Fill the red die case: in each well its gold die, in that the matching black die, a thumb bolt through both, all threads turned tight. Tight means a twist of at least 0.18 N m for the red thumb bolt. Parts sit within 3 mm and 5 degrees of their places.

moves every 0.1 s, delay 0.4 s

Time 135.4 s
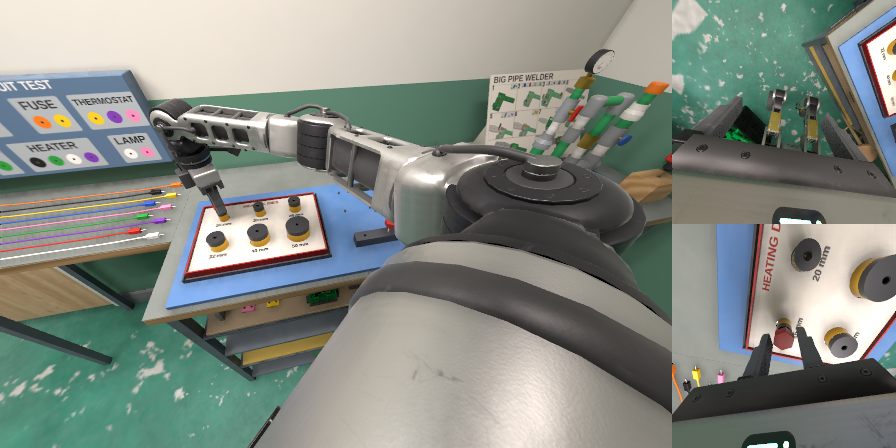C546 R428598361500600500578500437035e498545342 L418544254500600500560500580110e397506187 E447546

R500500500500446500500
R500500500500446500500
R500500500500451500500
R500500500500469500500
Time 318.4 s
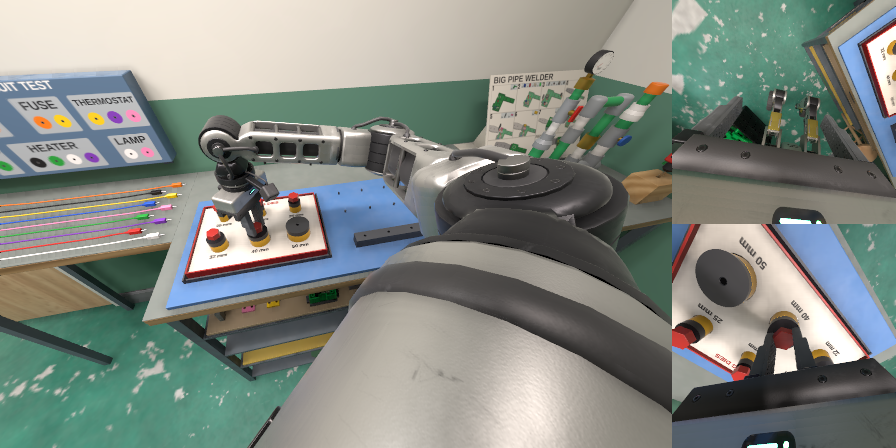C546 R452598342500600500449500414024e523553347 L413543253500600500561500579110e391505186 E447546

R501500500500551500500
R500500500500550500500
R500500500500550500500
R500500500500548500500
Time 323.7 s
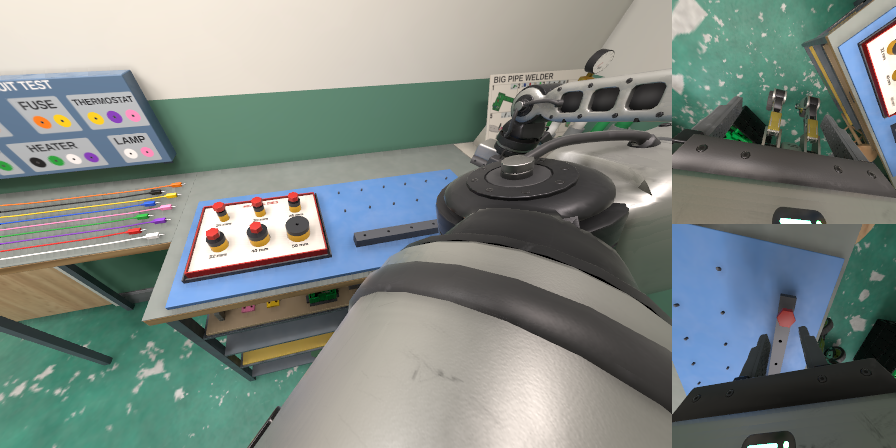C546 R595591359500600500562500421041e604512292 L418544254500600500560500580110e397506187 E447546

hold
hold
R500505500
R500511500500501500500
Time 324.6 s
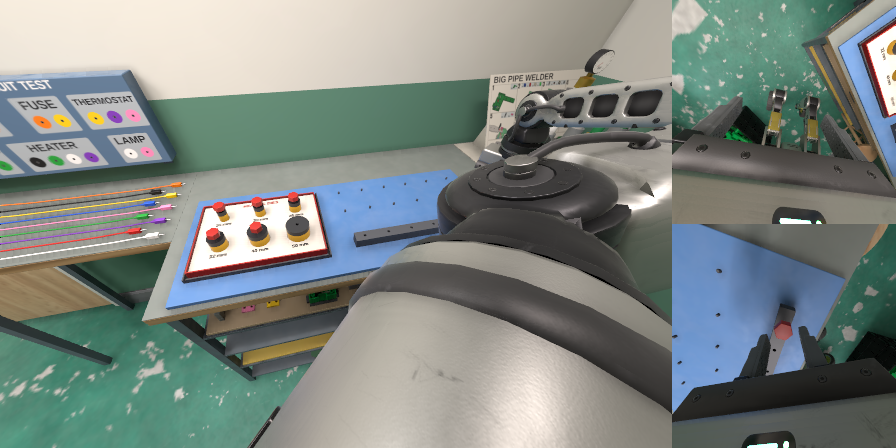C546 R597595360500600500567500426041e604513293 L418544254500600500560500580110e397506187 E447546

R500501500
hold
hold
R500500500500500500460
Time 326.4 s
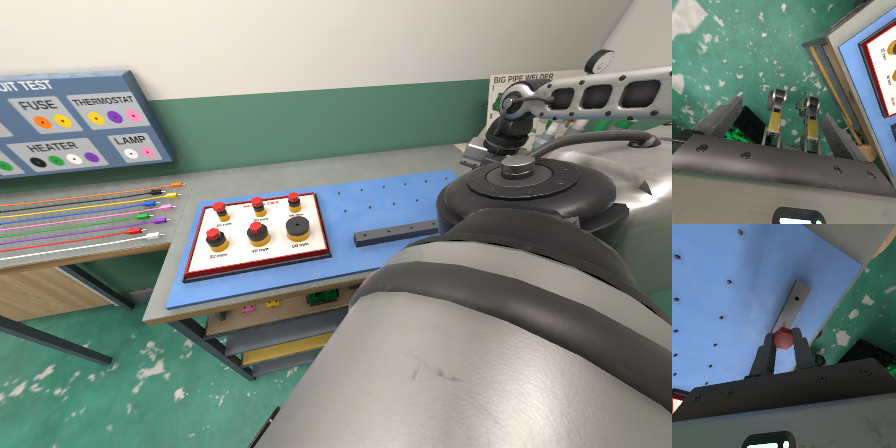C546 R580589358500600500582500442024e604511294 L418544254500600500560500580110e397506187 E447546

R447499494500482500500e491511530
R447499495500483500500
R447499495500483501500
R447499494500482501500
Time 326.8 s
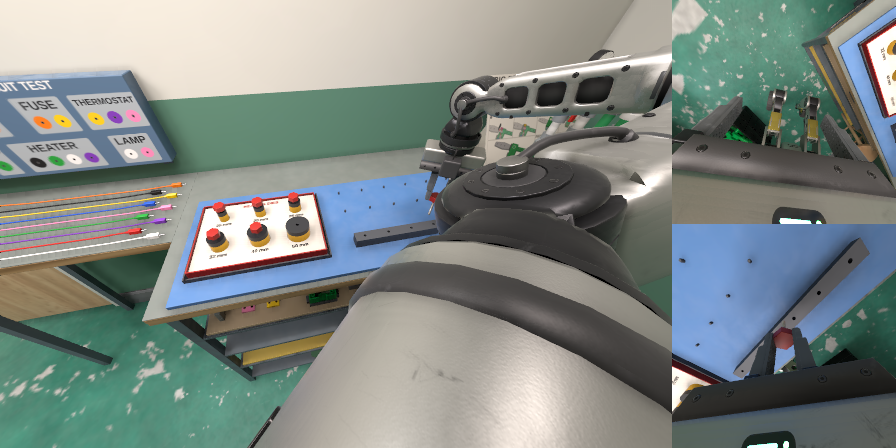C546 R557588356500600500594500467024e600512305 L418544254500600500560500580110e397506187 E447546

R447498495500482500500
R447498494500482500500
R447499495500482500500
R447499495500482501500
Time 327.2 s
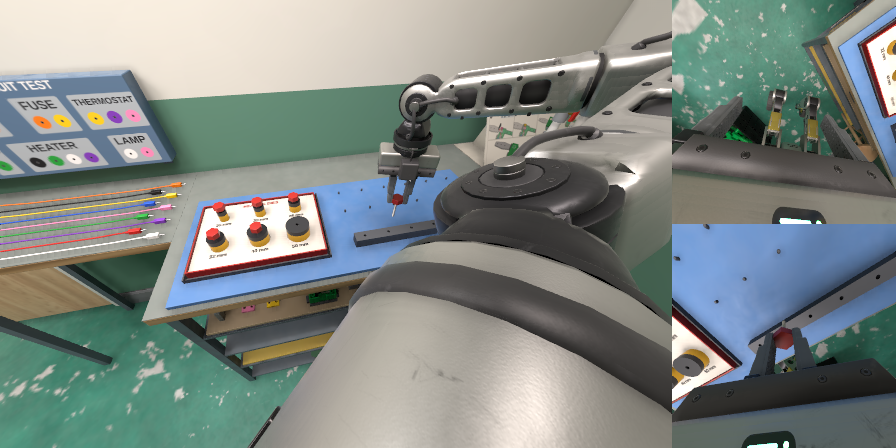C546 R533587353500600500600500493024e593518321 L418544254500600500560500580110e397506187 E447546

R447499495500482501500
R449498494500482500500
R453498494500482500500
R461499496500483500500e460514515
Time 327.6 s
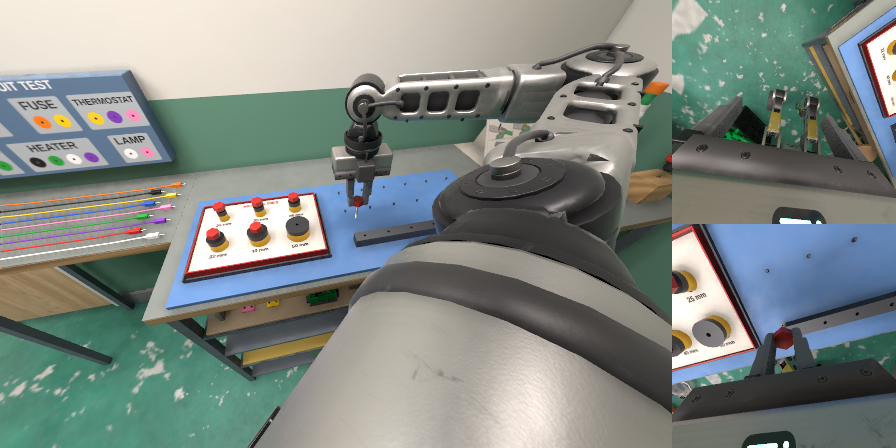C546 R510587351501600500598499521024e578530338 L418544254500600500560500580110e397506187 E447546

R469499497500483501500
R478499497500484501500
R486500498500486500500
R492500500500491500500
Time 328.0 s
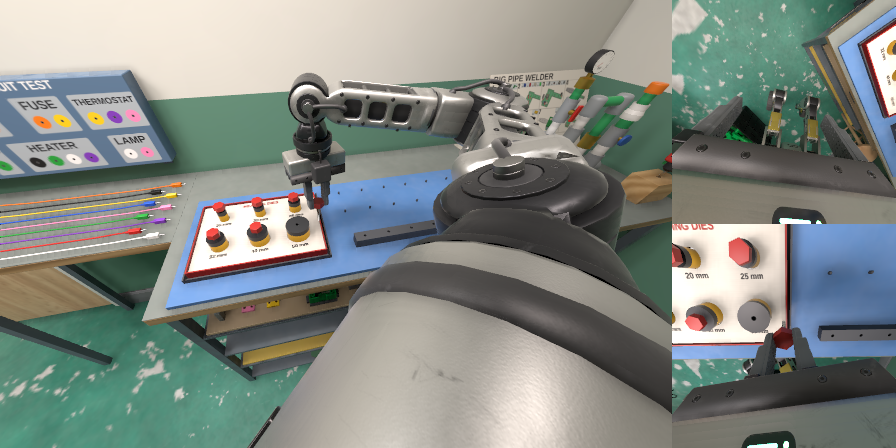C546 R488586349500600500588500547024e558540348 L418544254500600500560500580110e397506187 E447546

R497500500
hold
hold
hold
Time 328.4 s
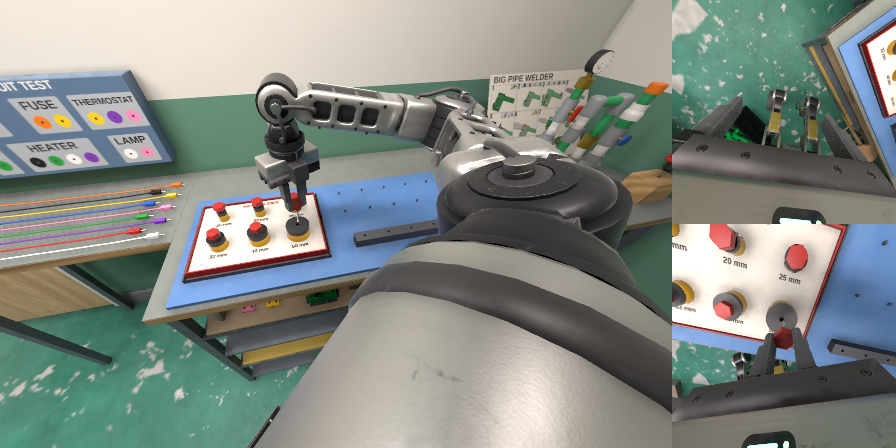C546 R480586348500600500577500564024e551542350 L418544254500600500560500580110e397506187 E447546

hold
R501502500
R502504500
R501506499
R500507499
R500509500
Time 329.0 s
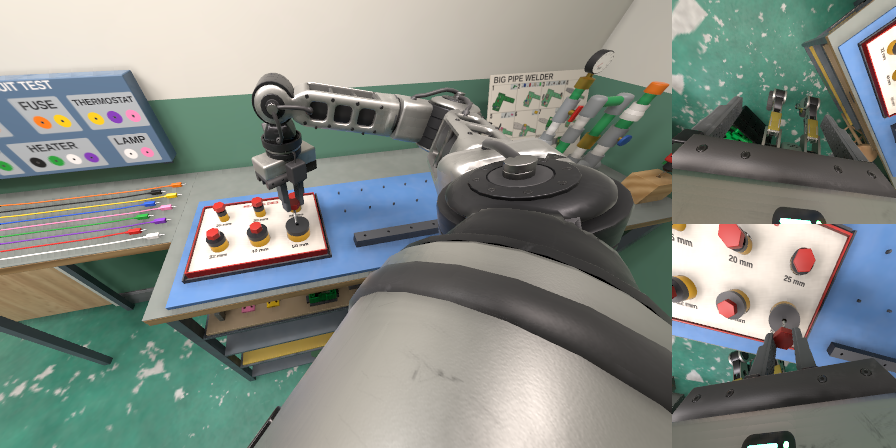C546 R479586348500600500575500566024e551542350 L418544254500600500560500580110e397506187 E447546

R500511500
R500513500
R500515500
R500514500
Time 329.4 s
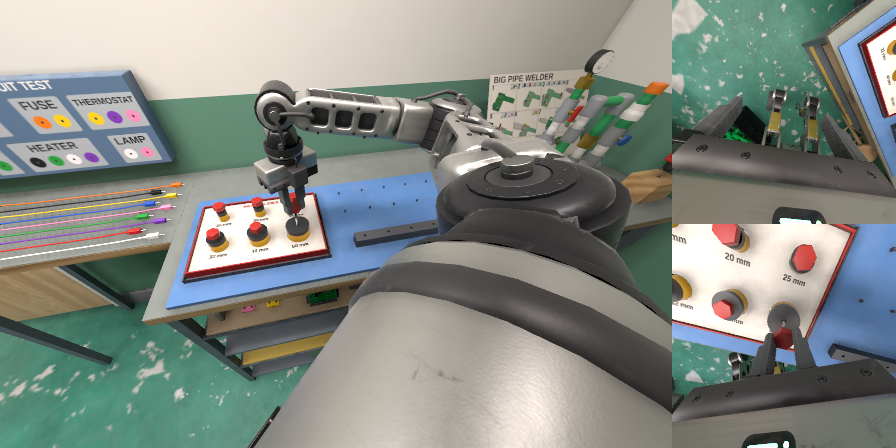C546 R480589348500600500575500566024e551543350 L418544254500600500560500580110e397506187 E447546

R500511500
R500509500
R500507500
hold
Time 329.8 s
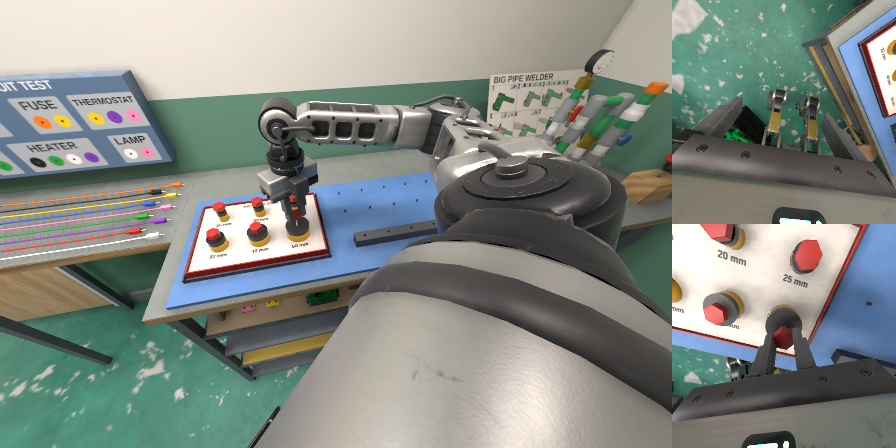C546 R480595348500600500575500566024e552544350 L418544254500600500560500580110e397506187 E447546

hold
R500501501501522500500
R500501501501545500500
R500501501500553500500
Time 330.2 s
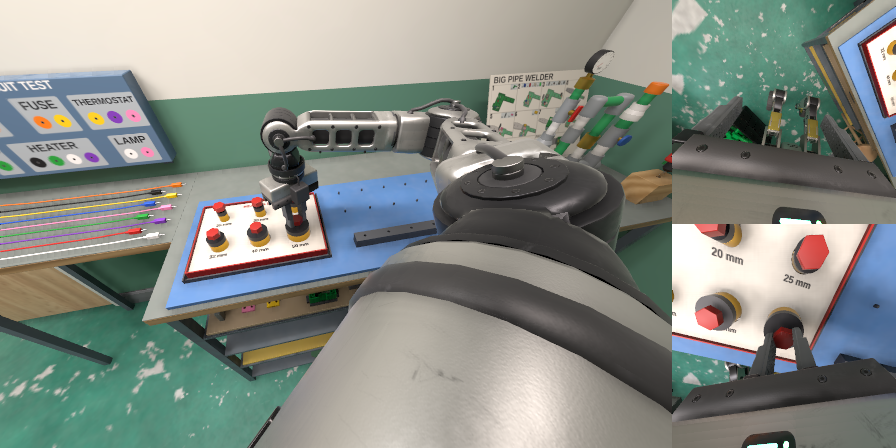C546 R480598348500600500575500566024e552545349 L418544254500600500560500580110e397506187 E447546

R500500501500554500500
R500500501501554500500
R500500501500554500500
R500500501500554500500
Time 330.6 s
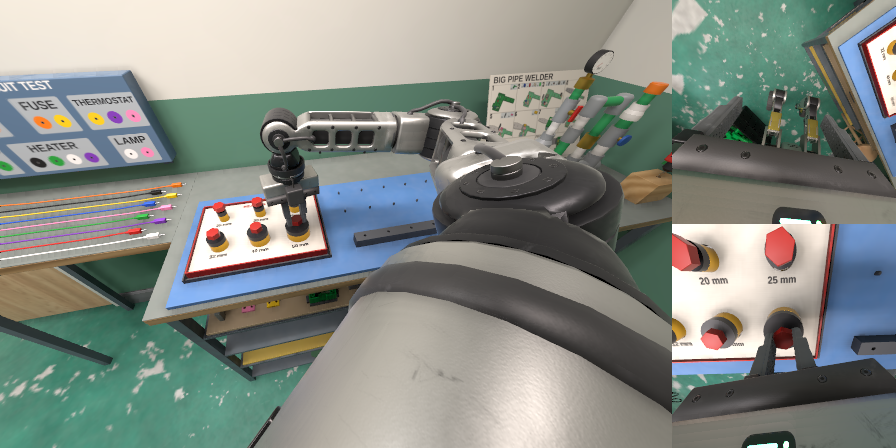C546 R479598348500600500596500529024e552546349 L418544254500600500560500580110e397506187 E447546

R500500501500554499500
R500500501500554500500
R500500501500554500500e500499500
R500499501500553499500
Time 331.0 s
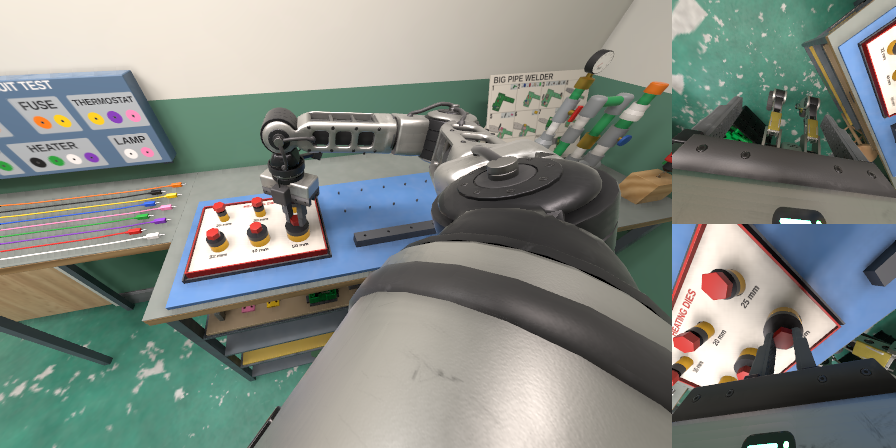C546 R479598348500600500581500442024e552547349 L418544254500600500560500580110e397506187 E447546

R500499501500553500500
R500499501500554500500
R500499501500554500500
R500499501500554500500
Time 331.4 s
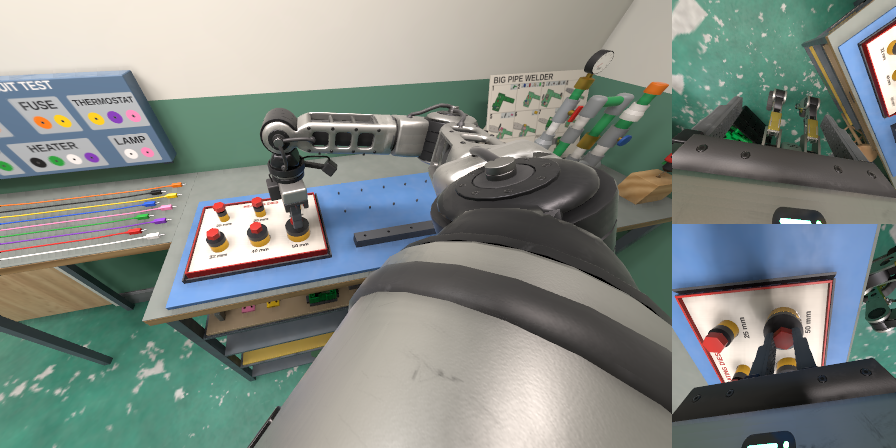C546 R479598348500600500524500403024e552547349 L418544254500600500560500580110e397506187 E447546

R500499501500554500500
R500499501500554500500
R500498501500554500500
R500498501500553500500e500497501
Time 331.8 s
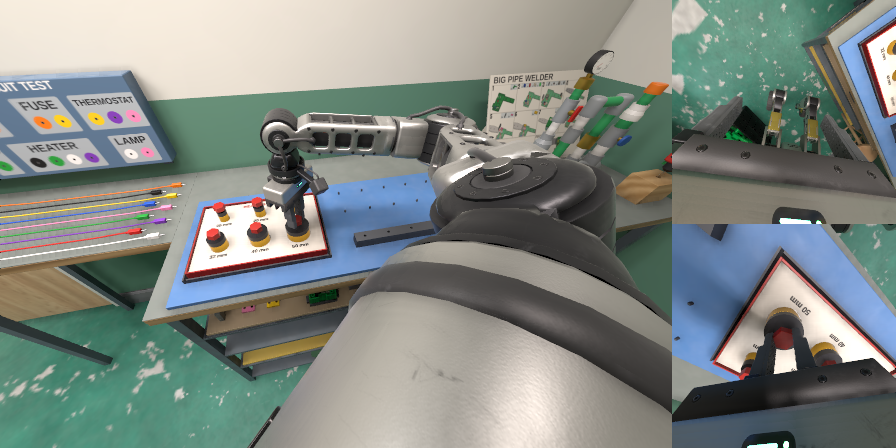C546 R475597346500600500437500422024e547547347 L413543253500600500561500579110e391505186 E447546

R500498501500553500500
R500498501500554500500
R500498501500554500500
R500498501500554500500
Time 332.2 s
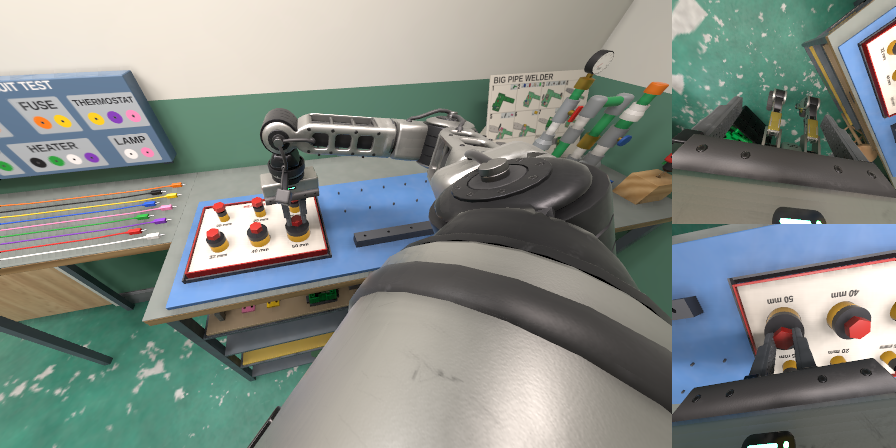C546 R475597346500600500400500491024e547548347 L413543253500600500561500579110e391505186 E447546

R500498501500550500500
R500498501500531500500
R500498501500511500500
hold
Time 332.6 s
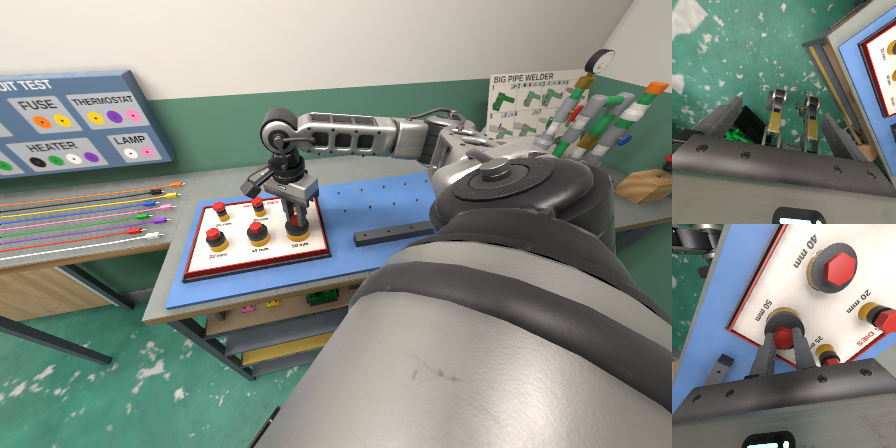C546 R480598348500600500419500558024e552549349 L418544254500600500560500580110e397506187 E447546

hold
R500498501500500500511
hold
hold
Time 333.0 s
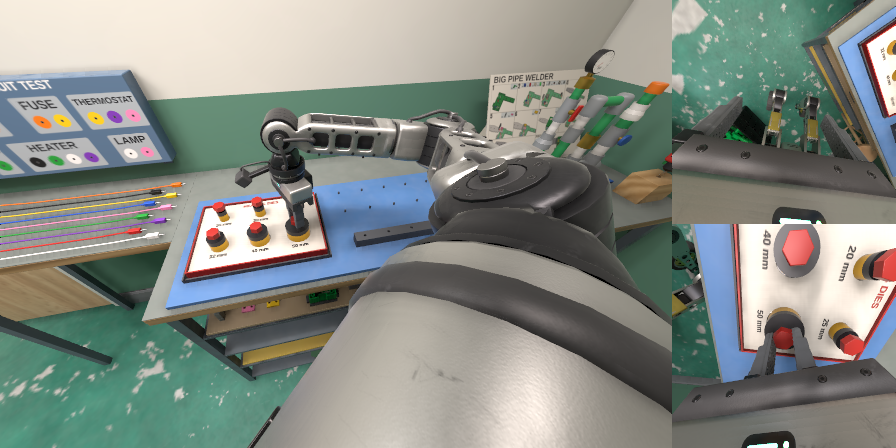C546 R480598348500600500446500584024e552550348 L418544254500600500560500580110e397506187 E447546

hold
R500500499500496500500
R500500499500477500500
R500500500500457500500
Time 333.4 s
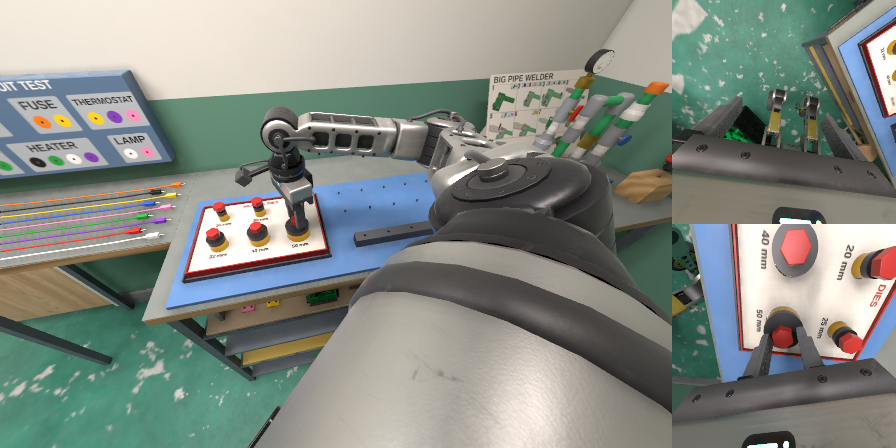C546 R480598348500600500447500585035e552549348 L418544254500600500560500580110e397506187 E447546

R500500500500449500500
R500500500500447500500
R500500500500446500500
R500500500500447500500
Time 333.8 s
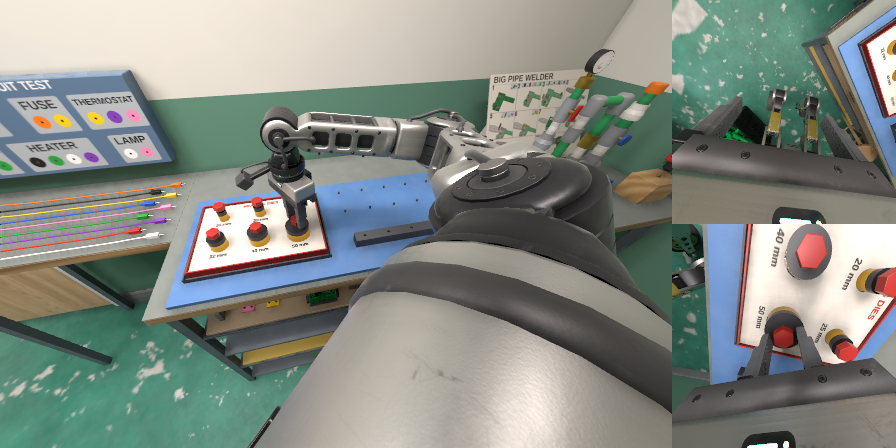C546 R480598348500600500422500562035e551549349 L418544254500600500560500580110e397506187 E447546

R500501500500447500500
R500501500500447500500
R500500500500447500500
R500500500500447500500
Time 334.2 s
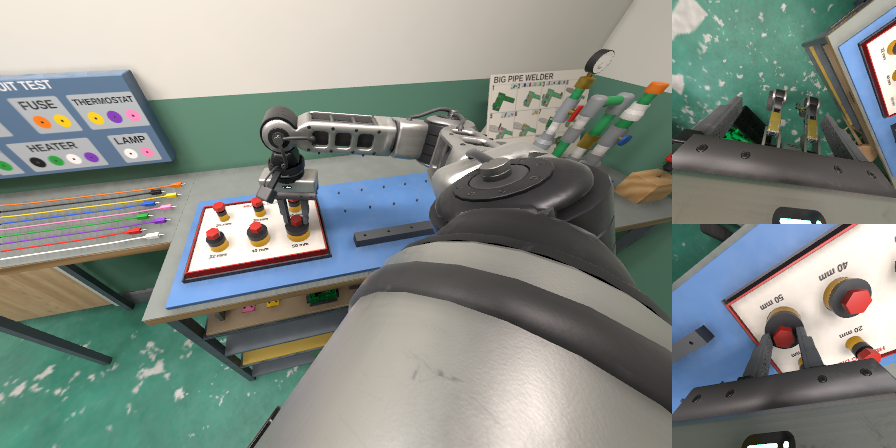C546 R480598348500600500401500487035e551549349 L418544254500600500560500580110e397506187 E447546

R500500500500447500500
R500500500500447500500e501495501
R500500500500446500500
R500500500500446500500
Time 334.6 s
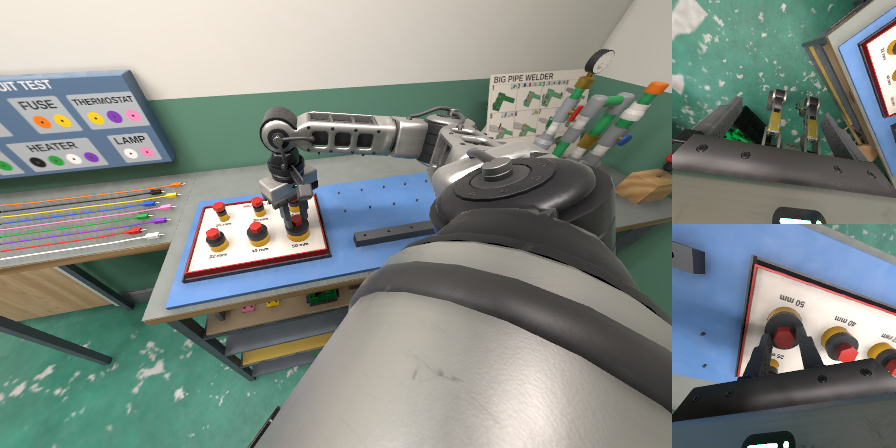C546 R479598348500600500433500426035e551548349 L418544254500600500560500580110e397506187 E447546

R500500500500447500500
R500500500500447500500
R500500500500447500500
R500500500499447500500
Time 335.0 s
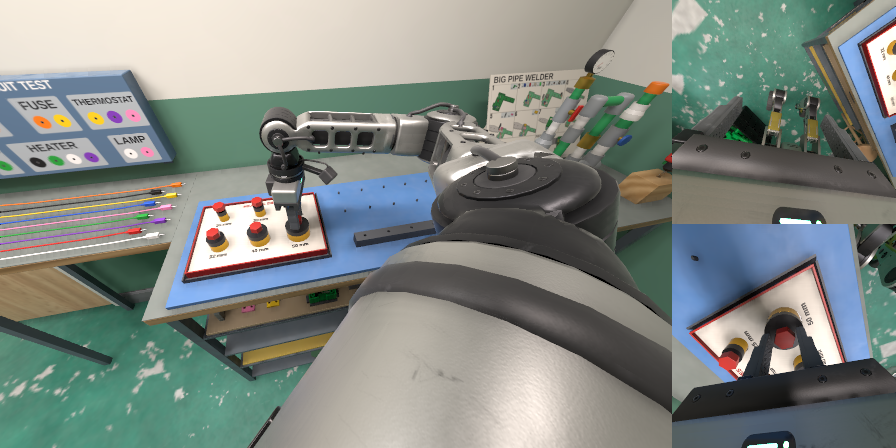C546 R480598348500600500518500402035e551547349 L418544254500600500560500580110e397506187 E447546

R500501500499447500500
R500501500500447500500
R500500500500447500500
R500500500500447500500
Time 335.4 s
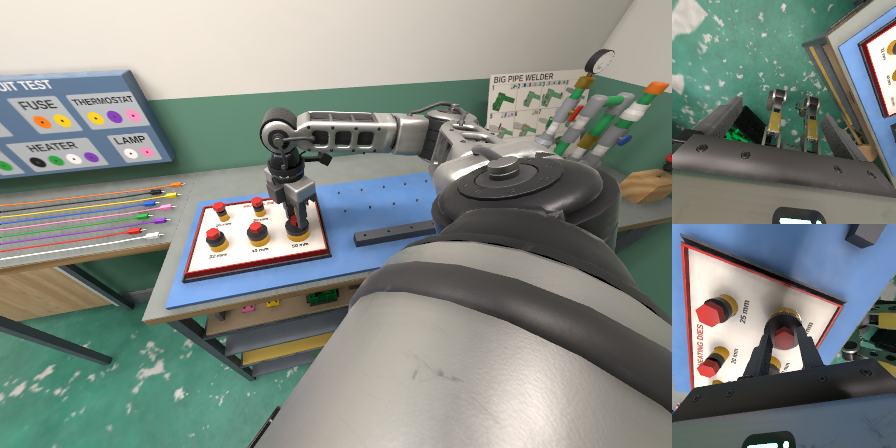C546 R480598348500600500583500444035e552546349 L418544254500600500560500580110e397506187 E447546

R500500500500447500500
R500500500500446500500
R500500500500446500500
R500501500500451500500e500495501
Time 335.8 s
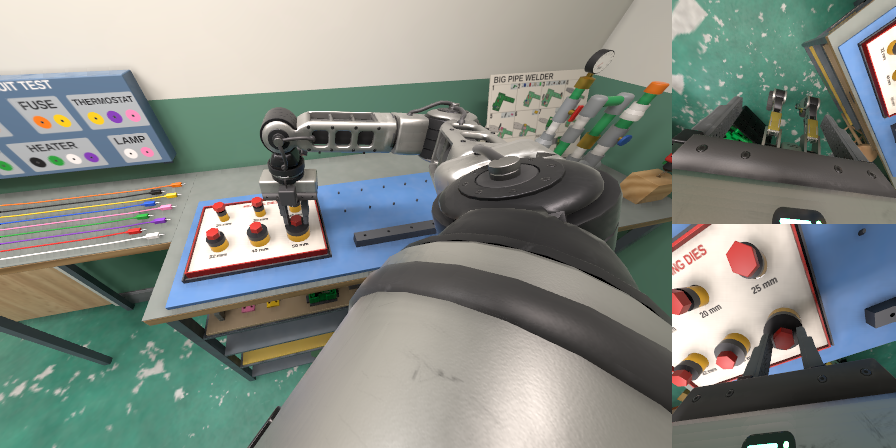C546 R479598348500600500598500521035e552546349 L418544254500600500560500580110e397506187 E447546

R500500500500469500500
hold
hold
hold
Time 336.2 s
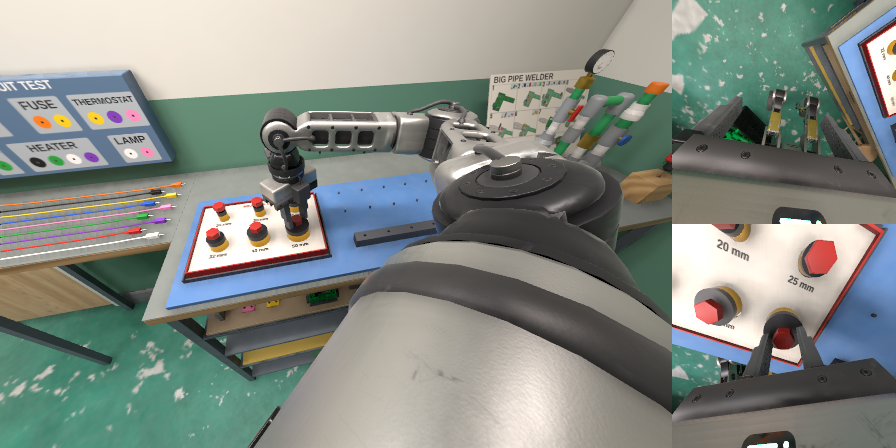C546 R480598348500600500554500584035e552545349 L418544254500600500560500580110e397506187 E447546

R500501500500500500465
hold
hold
hold
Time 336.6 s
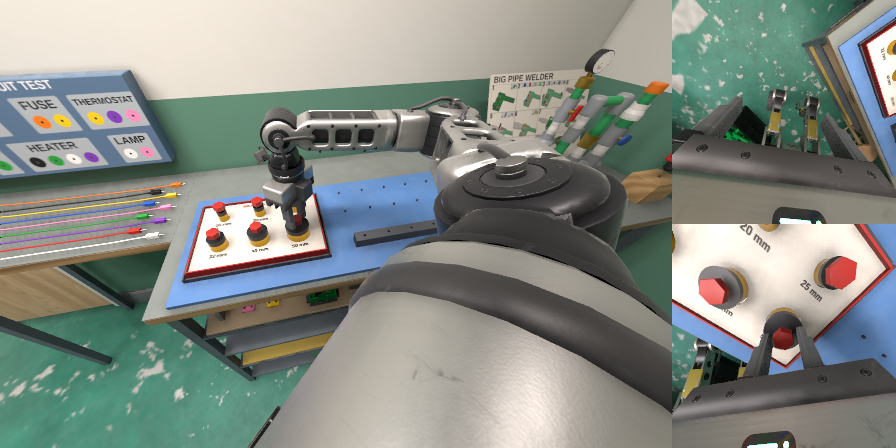C546 R479598348500600500546500589035e552545349 L418544254500600500560500580110e397506187 E447546

R500500501500512500500
R500500501500534500500
R500500501501549500500
R500500501500553500500
R500500501500553500500
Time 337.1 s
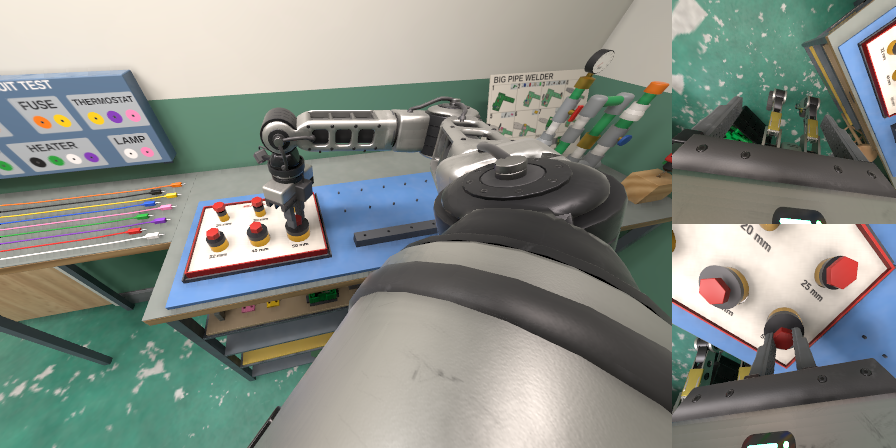C546 R479598348500600500548500588024e552545349 L418544254500600500560500580110e397506187 E447546

R500500501500553500500
R500500501500553500500
R500500501500553500500
R500500501500554500500
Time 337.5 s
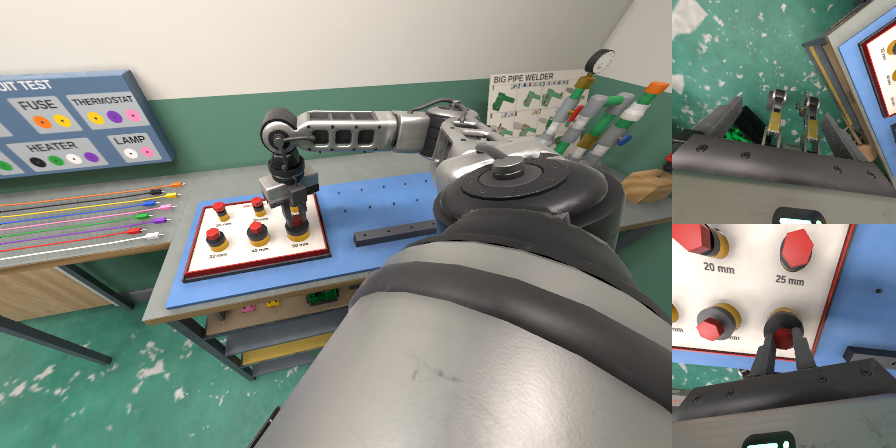C546 R479598348500600500594500535024e552546349 L418544254500600500560500580110e397506187 E447546

R500500501500554499500
R500500501500553500500
R500500501500553500500
R500500501500554499500
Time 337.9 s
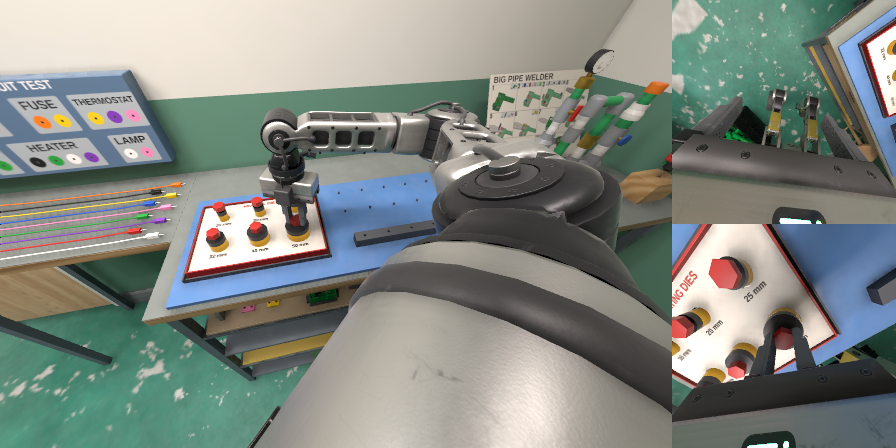C546 R479598348500600500590500457024e552547349 L418544254500600500560500580110e397506187 E447546

R500500501500554500500
R500500501500553500500e500498500
R500500501500553500500
R500500501500554500500
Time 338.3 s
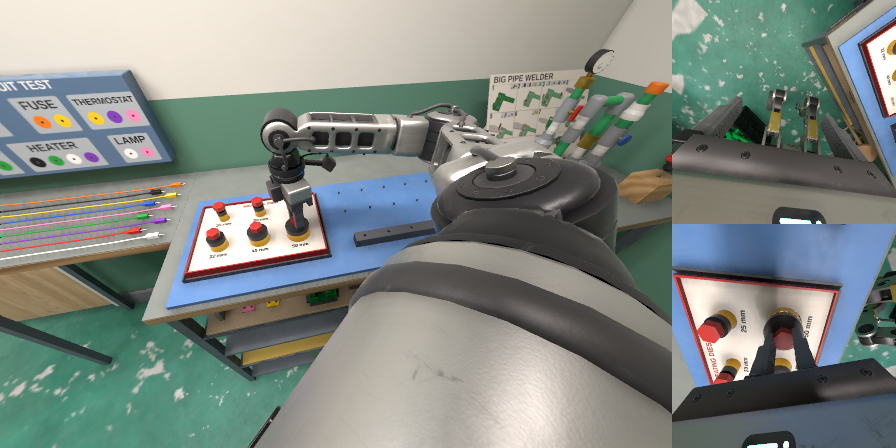C546 R480598348500600500541500409024e552547349 L418544254500600500560500580110e397506187 E447546

R500500501500554500500
R500500501500553500500
R500500501500553500500
R500500501500553500500
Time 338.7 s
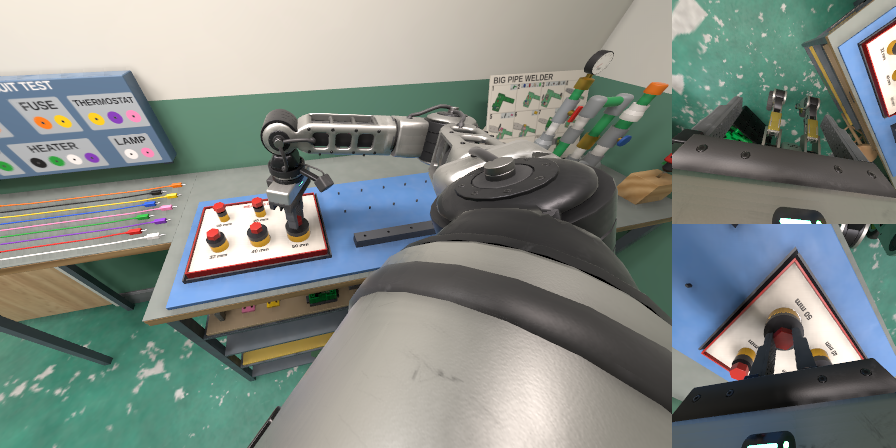C546 R475597346500600500453500412024e547547347 L413543253500600500561500579110e391505186 E447546

R500500501500553500500
R500500501500554500500
R500500501500554500500
R500500501500553500500
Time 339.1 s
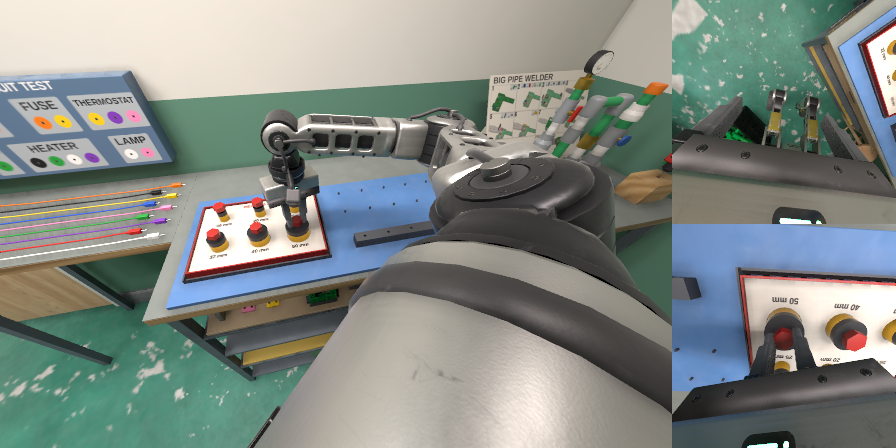C546 R475597346500600500407500463024e547548347 L413543253500600500561500579110e391505186 E447546

R500500501500553500500e501500500
R500500501500541500500
R500500501500520500500
hold
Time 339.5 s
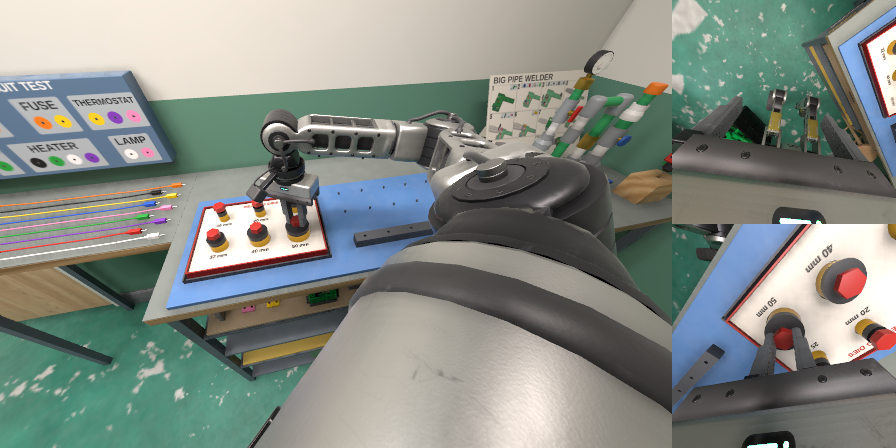C546 R475597346500600500414500551024e547549346 L413543253500600500561500579110e391505186 E447546

hold
R500500501500500500511
hold
hold
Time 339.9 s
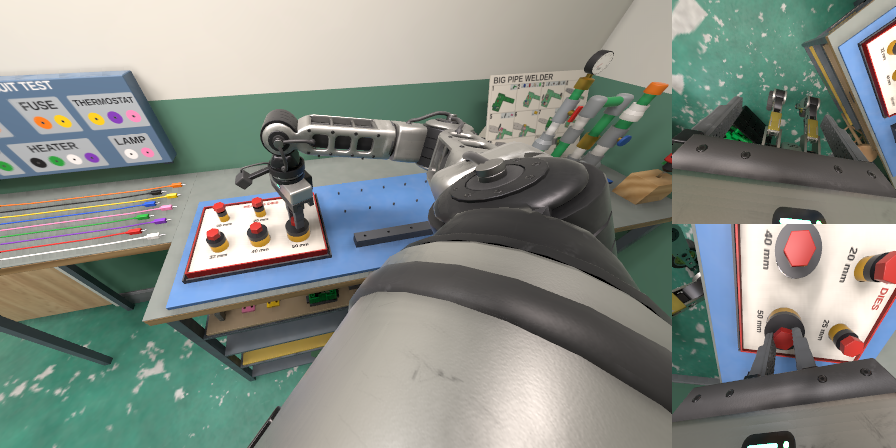C546 R475597346500600500447500585024e547549346 L413543253500600500561500579110e391505186 E447546

hold
R500500500500496500500
R500500500500477500500
R500500500500457500500
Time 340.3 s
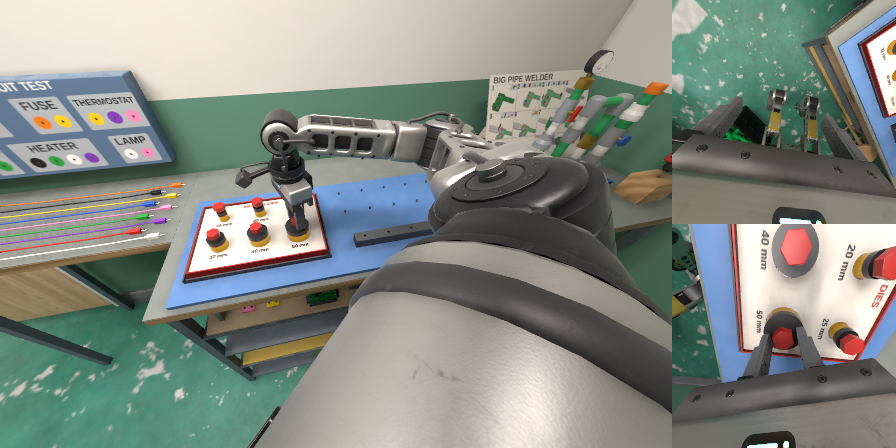C546 R475597347500600500447500585035e547549346 L413543253500600500561500579110e391505186 E447546

R500500499500449500500
R500500499500447500500
R500500500500447500500
R500500500500447500500
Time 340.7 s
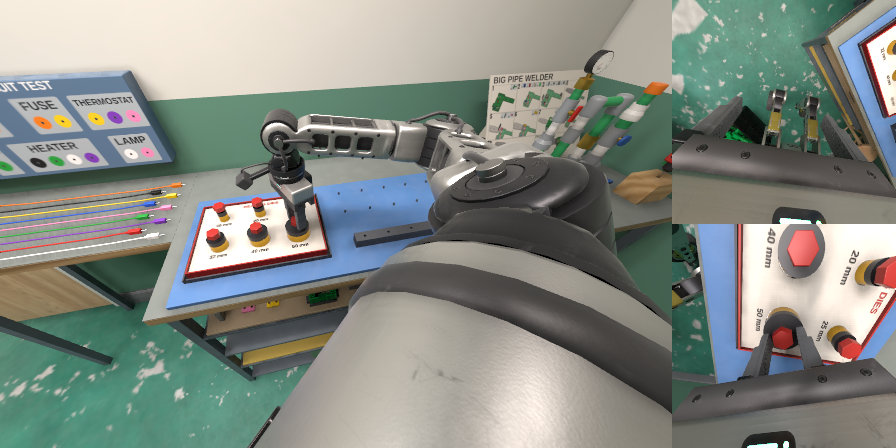C546 R475597347500600500429500570035e547549346 L413543253500600500561500579110e391505186 E447546

R500500500500447500500
R500500500500447500500
R500500500500447500500
R500500500500446500500
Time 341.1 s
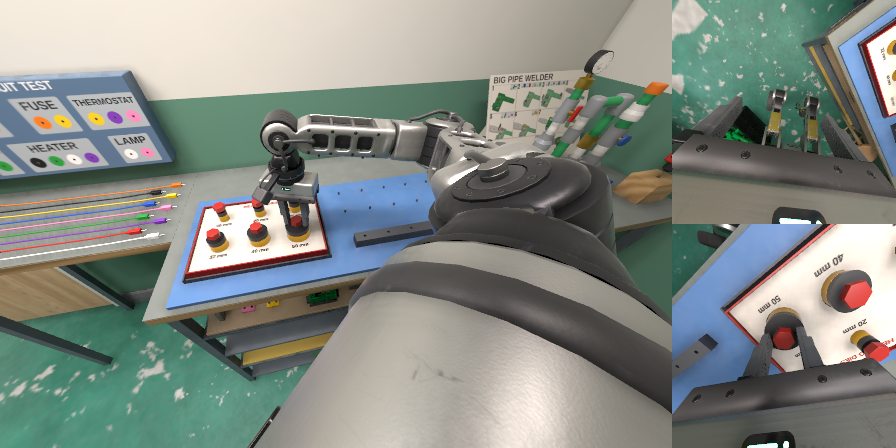C546 R475597347500600500400500498035e547548347 L413543253500600500561500579110e391505186 E447546

R500500500500446500500
R500500501500447500500e501495501
R500500501500447500500
R500500500500447500500
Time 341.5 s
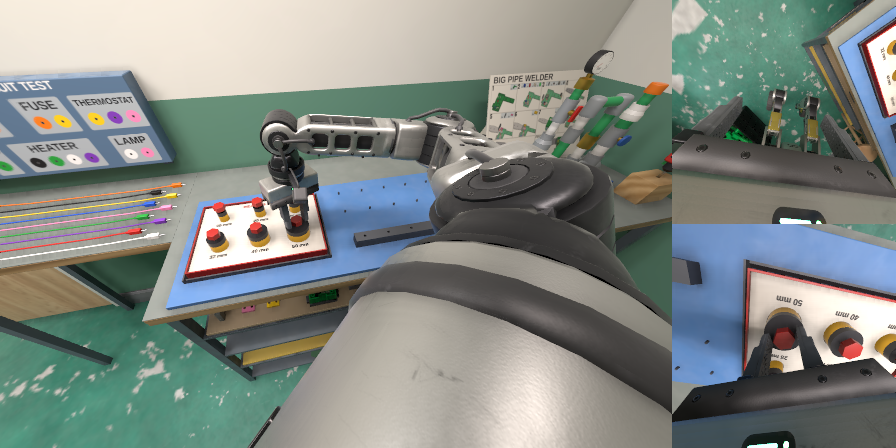C546 R475598347500600500432500427035e547548347 L413543253500600500561500579110e391505186 E447546

R500500500500447500500
R500500500500447500500
R500500500499447500500
R500500500499447500500
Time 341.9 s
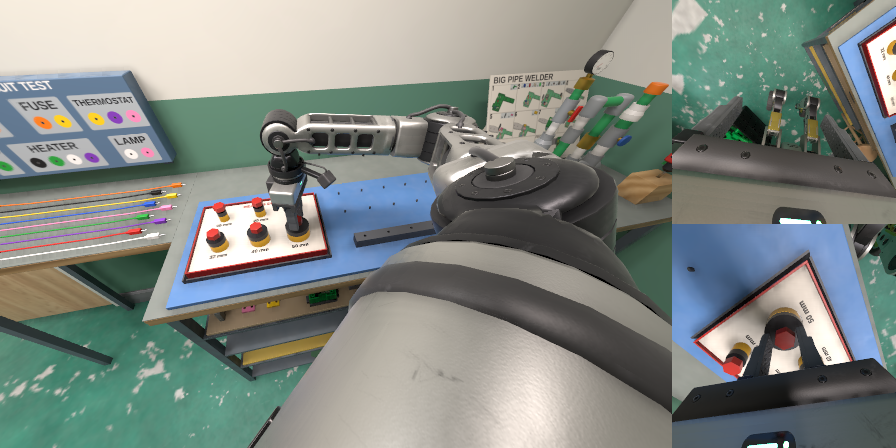C546 R475598347500600500506500400035e547546347 L413543253500600500561500579110e391505186 E447546

R500500500500447500500
R500500500500446500500
R500500500500446500500
R500500500500447500500
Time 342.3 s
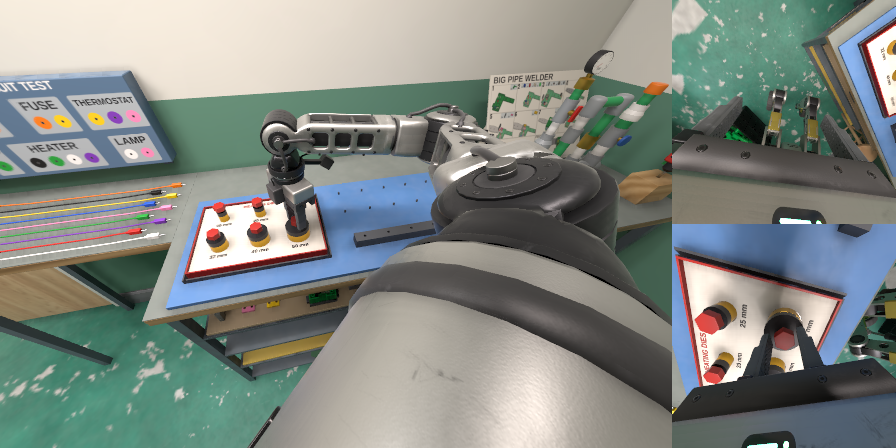C546 R475598347500600500576500435035e547546347 L413543253500600500561500579110e391505186 E447546

R500500500500447500500
R500500500500447500500
R500500500500447500500
R500500500500450500500
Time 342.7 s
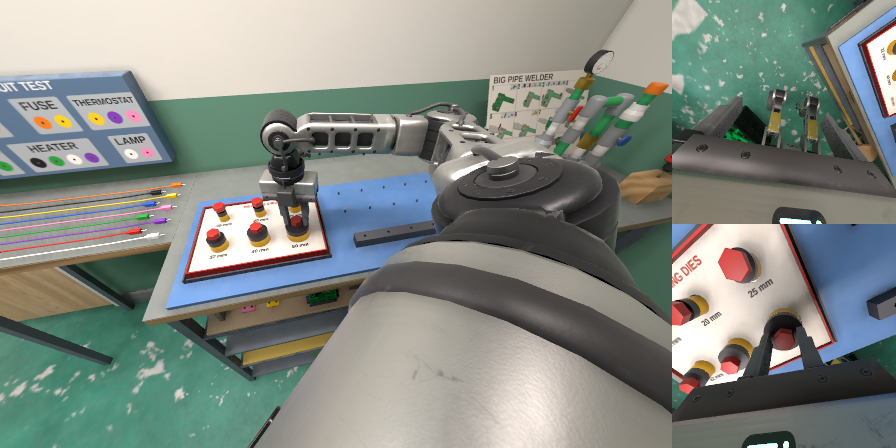C546 R475598347500600500599500511035e547545347 L413543253500600500561500579110e391505186 E447546

R500500500500469500500
hold
R500500500500499500500
hold
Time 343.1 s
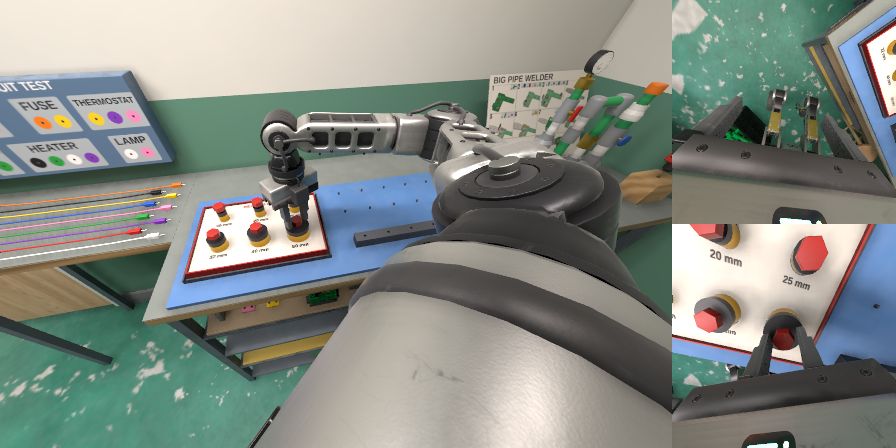C546 R475598347500600500562500578035e547545347 L413543253500600500561500579110e391505186 E447546

R500500500500500500465
hold
hold
hold
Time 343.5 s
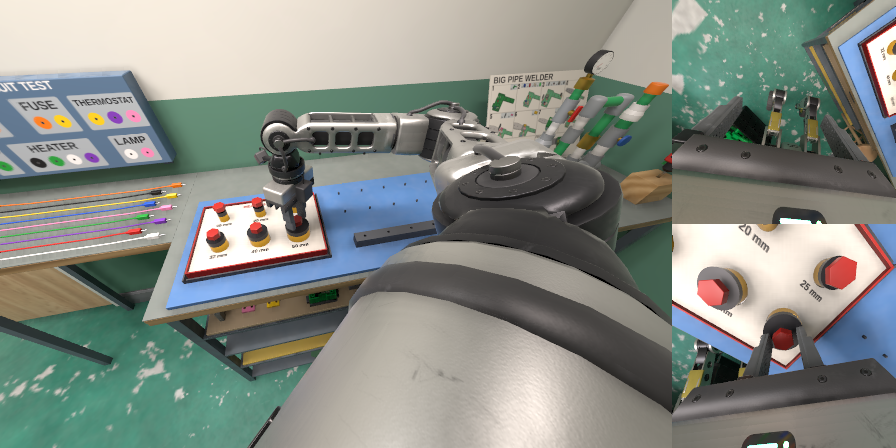C546 R475598347500600500547500588035e547545347 L413543253500600500561500579110e391505186 E447546

R501500501500504500500
R501500501500522500500e500498500
R501500501500542500500
R500500501500552500500
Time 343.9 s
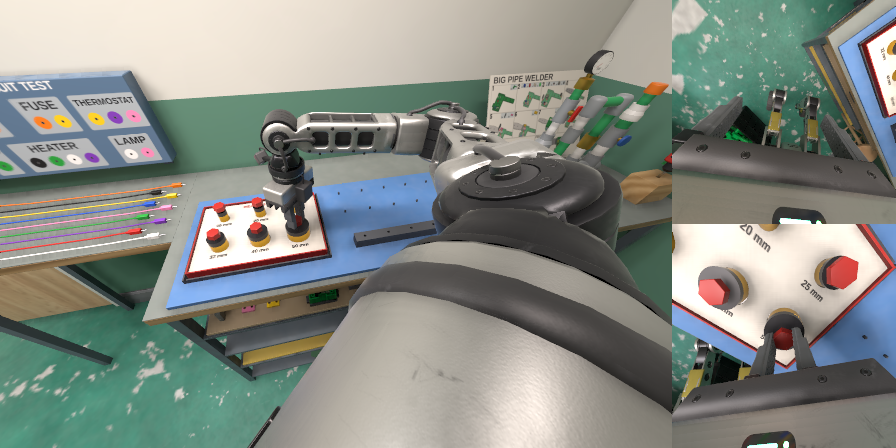C546 R475598347500600500547500588024e547545347 L413543253500600500561500579110e391505186 E447546

R500500501500554500500
R500500500500554500500
R500500500500554500500
R500500500500554500500
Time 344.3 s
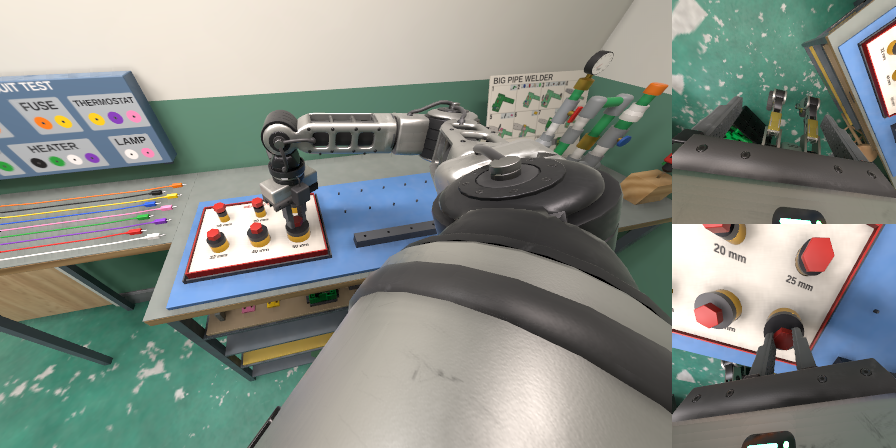C546 R475598347500600500585500553024e547545347 L413543253500600500561500579110e391505186 E447546

R500500500500554500500e500497501
R500500500500553500500
R500500500500553500500
R500500500500553500500
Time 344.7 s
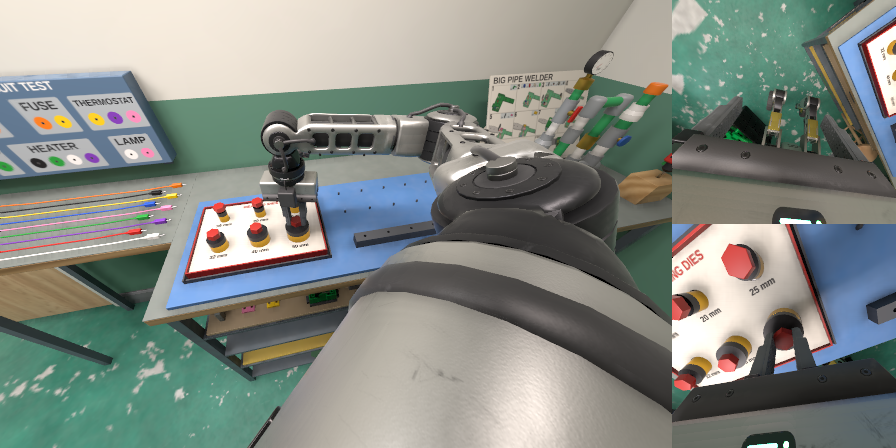C546 R475598347500600500597500475024e547546347 L413543253500600500561500579110e391505186 E447546

R500500501500553500500
R500500501500554500500
R500500501500554500500
R500500501500553500500
